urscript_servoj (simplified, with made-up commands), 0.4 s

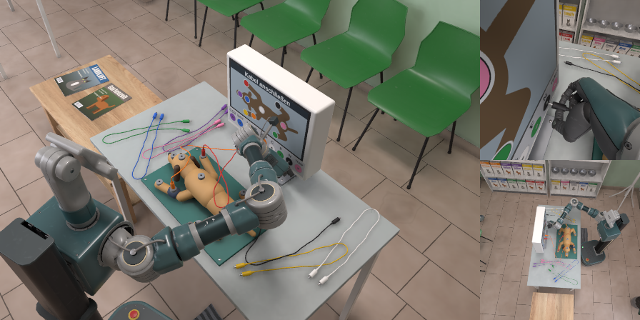R joints 106 41 -113 88 -114 92 -13, 655 -279 105, 54 -1 -84, -29 -94 -18, 1, tips 18 37 106, 18 60 108, 6 45 63, -10 43 56, -22 42 51. Torso joints 576. Base. Camera -258 -639 1209, 58 34 -74, 51 -86 0
servoj([1.8518, 0.7084, -1.9788, 1.5280, -1.9866, 1.6063, -0.2288])
rq_move(252)
set_thumb([0.018, 0.037, 0.106])
set_index([0.018, 0.060, 0.108])
set_middle([0.006, 0.045, 0.063])
set_ring([-0.010, 0.043, 0.056])
set_little([-0.022, 0.042, 0.051])
set_torso([0.576])
set_base([0.000, 0.000, 0.0000])

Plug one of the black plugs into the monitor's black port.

servoj([1.8480, 0.6980, -1.9763, 1.4963, -1.9850, 1.5975, -0.2484])
rq_move(255)
set_thumb([0.019, 0.042, 0.103])
set_index([0.019, 0.055, 0.105])
set_little([-0.022, 0.042, 0.050])
set_base([0.000, 0.000, 0.0001])
